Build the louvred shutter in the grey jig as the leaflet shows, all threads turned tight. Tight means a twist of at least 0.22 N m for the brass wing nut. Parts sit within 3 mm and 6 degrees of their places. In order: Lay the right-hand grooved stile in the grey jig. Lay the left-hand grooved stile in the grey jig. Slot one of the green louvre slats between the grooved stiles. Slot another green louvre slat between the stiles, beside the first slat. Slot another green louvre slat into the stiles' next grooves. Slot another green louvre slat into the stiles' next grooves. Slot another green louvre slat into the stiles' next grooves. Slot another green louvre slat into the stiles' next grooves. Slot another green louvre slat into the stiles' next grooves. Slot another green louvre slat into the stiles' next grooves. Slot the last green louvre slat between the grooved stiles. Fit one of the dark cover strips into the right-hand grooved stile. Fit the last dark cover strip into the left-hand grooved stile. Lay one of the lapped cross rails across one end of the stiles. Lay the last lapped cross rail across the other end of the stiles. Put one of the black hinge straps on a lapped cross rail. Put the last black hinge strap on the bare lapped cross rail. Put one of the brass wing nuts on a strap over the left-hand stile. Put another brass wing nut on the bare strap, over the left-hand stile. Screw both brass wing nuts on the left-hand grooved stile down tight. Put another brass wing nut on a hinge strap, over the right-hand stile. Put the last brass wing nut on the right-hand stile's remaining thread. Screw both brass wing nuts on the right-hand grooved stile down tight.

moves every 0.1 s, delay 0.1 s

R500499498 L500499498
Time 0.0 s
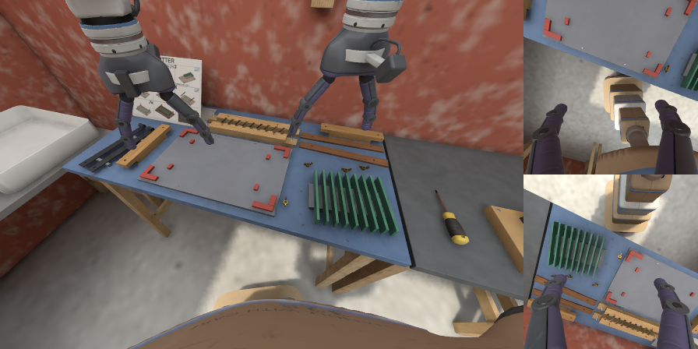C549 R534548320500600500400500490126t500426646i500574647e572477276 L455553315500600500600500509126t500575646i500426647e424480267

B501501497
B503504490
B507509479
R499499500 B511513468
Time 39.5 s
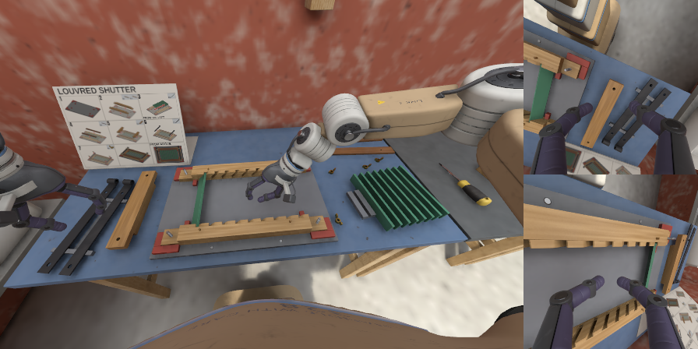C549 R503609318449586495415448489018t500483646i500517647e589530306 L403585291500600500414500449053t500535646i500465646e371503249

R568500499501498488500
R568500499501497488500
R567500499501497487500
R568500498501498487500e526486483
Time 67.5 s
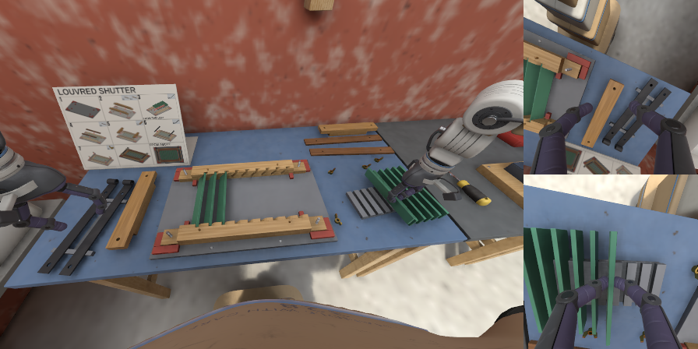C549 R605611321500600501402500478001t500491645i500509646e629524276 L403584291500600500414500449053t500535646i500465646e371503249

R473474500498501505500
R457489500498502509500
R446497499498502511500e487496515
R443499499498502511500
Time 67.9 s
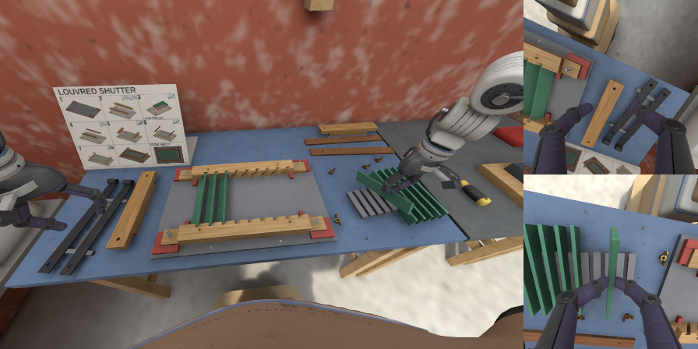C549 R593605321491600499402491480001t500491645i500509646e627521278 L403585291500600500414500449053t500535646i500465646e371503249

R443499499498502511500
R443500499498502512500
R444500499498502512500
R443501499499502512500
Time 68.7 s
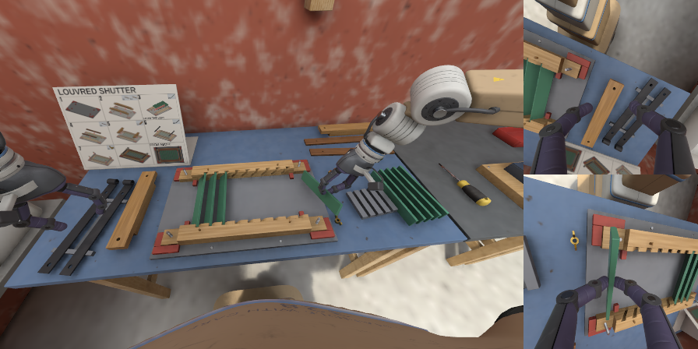C549 R545605321462592495409462486001t500491645i500509646e615523291 L403585291500600500414500449053t500535646i500465646e371503249

R444500500499502512500
R444500500499502512500
R443500499499502512500
R443501500500503512500e474514515
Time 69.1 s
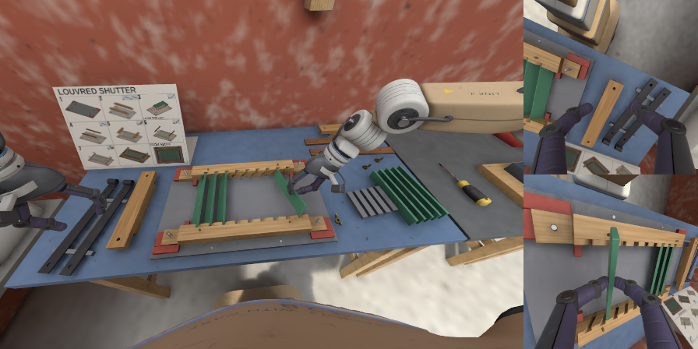C549 R519606321447584494416446490001t500491645i500509646e604530300 L403585291500600500414500449053t500535646i500465646e371503249

R443501499500503512500e472516513
R444500500500502512500e471518513
R446501500500502512500
R451504500500502511500
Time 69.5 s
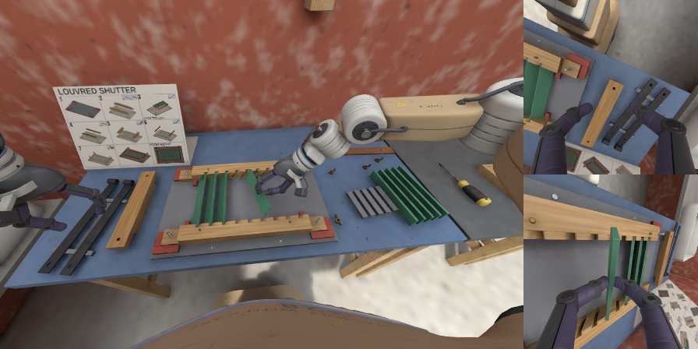C549 R496606321434575495426434493001t500491645i500509646e592537305 L403585291500600500414500449053t500535646i500465646e371503249

R469509500500502507500
R487513499
R499510500
R502506500
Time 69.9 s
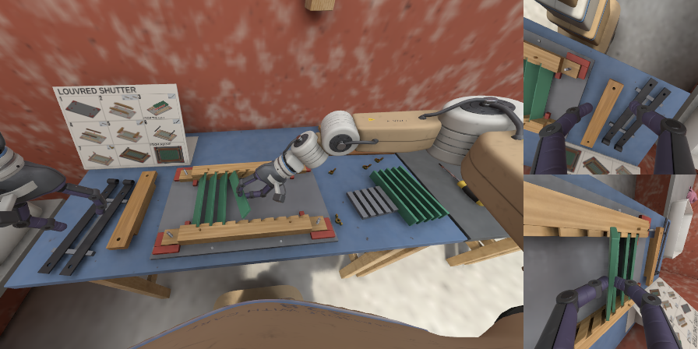C549 R487610321430571495429429494001t500491645i500509646e587542307 L403585291500600500414500449053t500535646i500465646e372503249

hold
hold
hold
hold
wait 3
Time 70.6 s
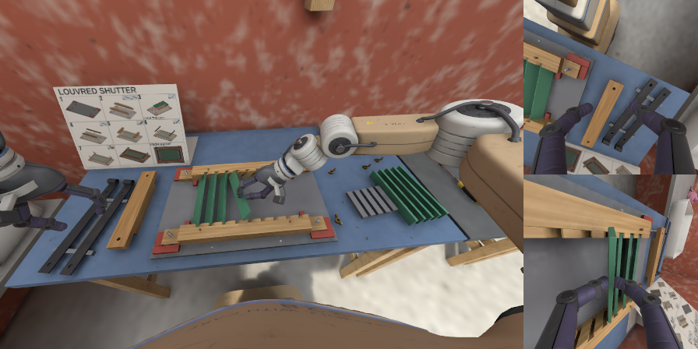C549 R487611322429571495430429494001t500491645i500509646e587544307 L403585291500600500414500449053t500535646i500465646e371503250

hold
R500493500
R500488500
R500492500503502500500
R502500500505504500500
R503505500505505500500
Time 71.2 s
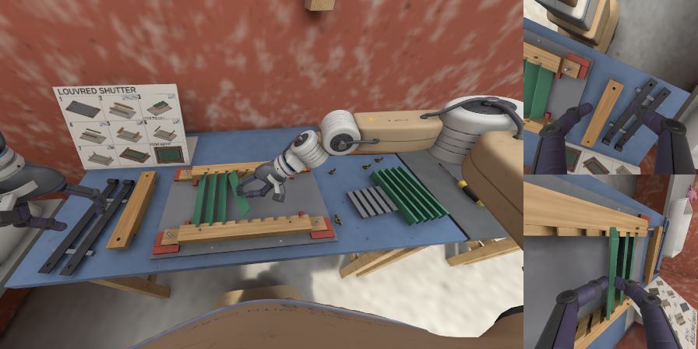C550 R487609322429571499429429493001t500491645i500509646e588543306 L403585291500600500414500449053t500535646i500465646e372503249

R502505501505504500500
R501504502504503500500
R501503502
R501501503501502500500
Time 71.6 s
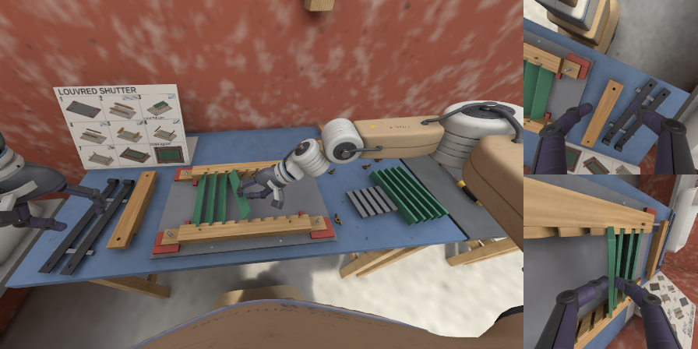C549 R487611322430571505429430493001t500491645i500509646e588544307 L403585291500600500414500449053t500535646i500465646e371503250

R501500503
hold
hold
hold
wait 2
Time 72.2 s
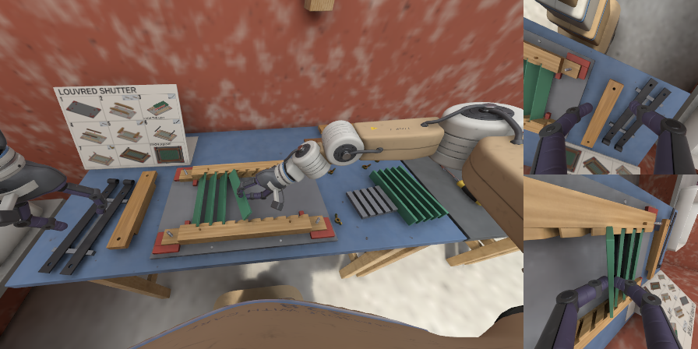C549 R487611322430571506429430493001t500491645i500509646e589545306 L403585291500600500414500449053t500535646i500465646e371503250

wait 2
R500492502
R500485501
R500483500t500522488i500466478
R500484498501502501500e502490500
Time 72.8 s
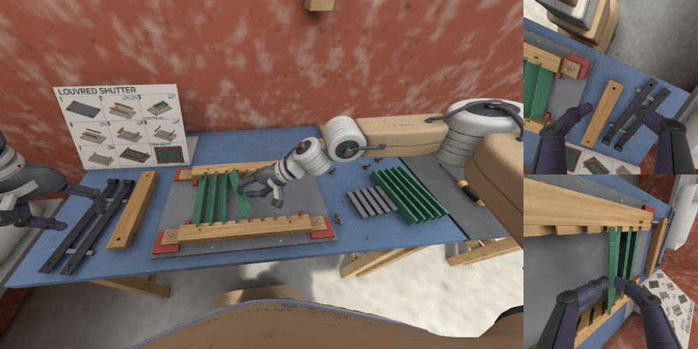C549 R487608322430571507429430493001t500491645i500509646e589543306 L403585291500600500414500449053t500535646i500465646e372503250

R500493497504505502500e501496500
R500503498506508502500e502507499
R500508499507510502500
R500508500508511503500
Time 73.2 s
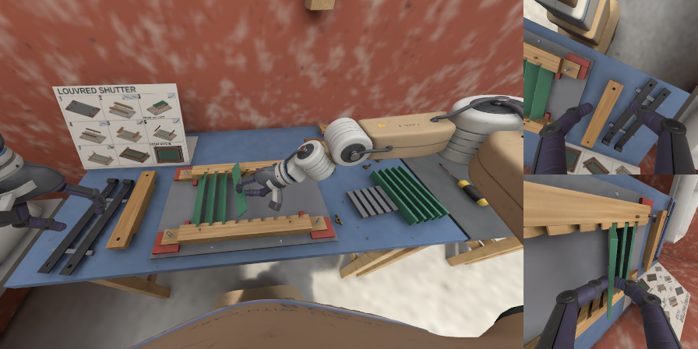C549 R487607322429569517430429495001t500491645i500509646e590542306 L403585291500600500414500449053t500535646i500465646e372503249

R501510499508511503500
R501509499507510502500
R500507499506508501500
R500506499506507501500
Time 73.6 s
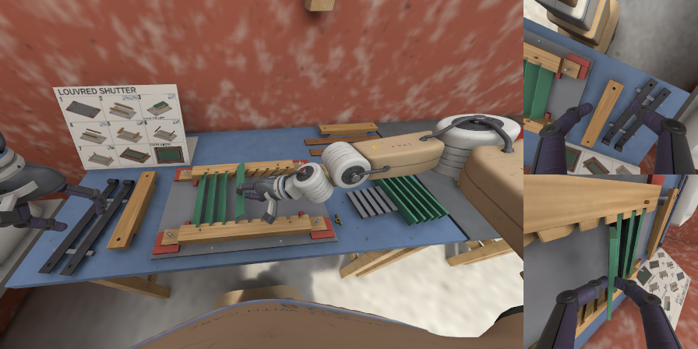C549 R486611323431564535431427498001t500491645i500509646e589550305 L403585291500600500414500449053t500535646i500465646e371503249

R500503498504505501500
R501501499502503501500
hold
hold
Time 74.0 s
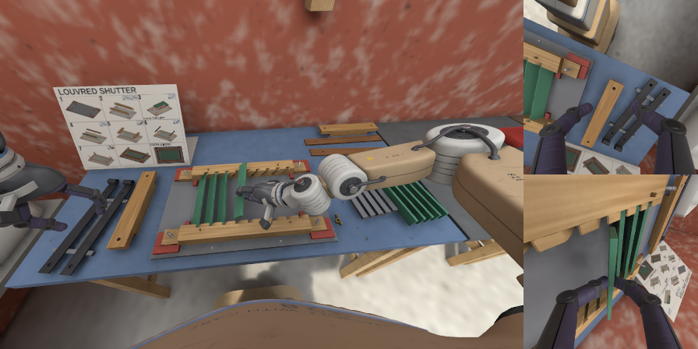C549 R486613323433562541432427499001t500491645i500509646e589553305 L403585291500600500414500449053t500535646i500465646e371503249

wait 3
R502499499
hold
hold
R502498499
hold
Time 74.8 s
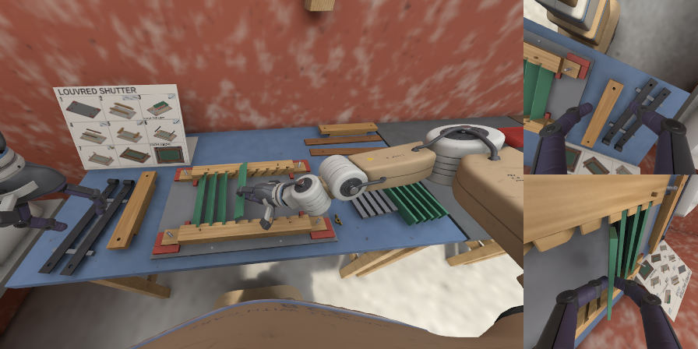C549 R487613323433562541432427498001t500491645i500509646e589554304 L403585291500600500414500449053t500535646i500465646e371503249

hold
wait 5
R501493499
R501489499500499500500
R502492498499497500500
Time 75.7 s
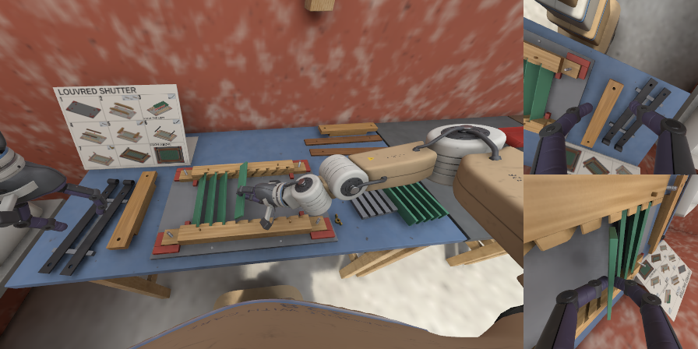C549 R487611323433562541432427498001t500491645i500509646e589552305 L403585291500600500414500449053t500535646i500465646e371503249

R503499496498494500500
R504501496497493500500e507496499
R503501496498494500500e505495500
R503501497499496500500
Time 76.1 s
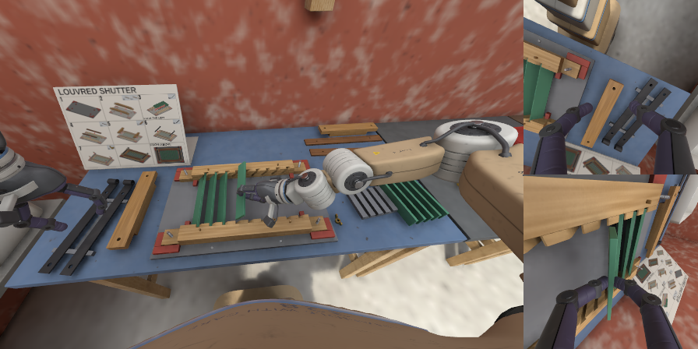C549 R487611322430563534432427495001t500491645i500509646e591550304 L403585291500600500414500449053t500535646i500465646e371503249

R502500498499498500500
hold
hold
R501499499
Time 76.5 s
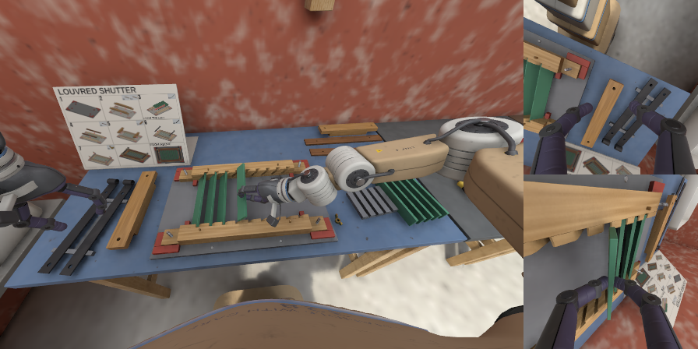C549 R488611321429563531432427494001t500491645i500509646e592550304 L403585291500600500414500449053t500535646i500465646e371503249

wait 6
R501501499
R501503499
R501505499
R500505499
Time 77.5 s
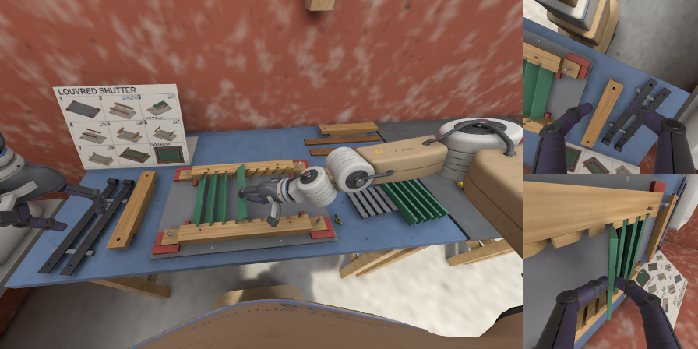C549 R488612321429563531432427494001t500491645i500509646e592551304 L403585291500600500414500449053t500535646i500465646e371503249

R499505499501500501500
R498504499
R498502499
R499501499
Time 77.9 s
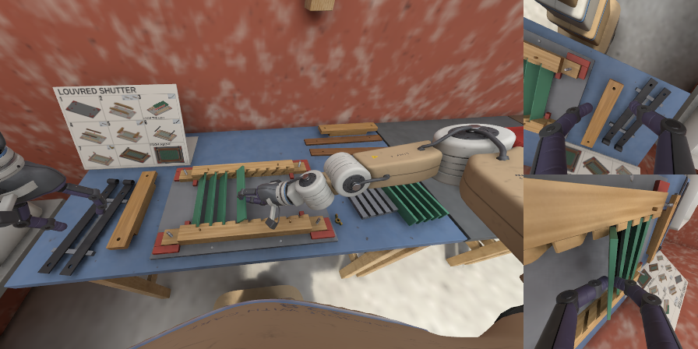C549 R487615321429563531433426494001t500491645i500509646e592553304 L403585291500600500414500449053t500535646i500465646e371503249

R500500499
hold
hold
R495504498
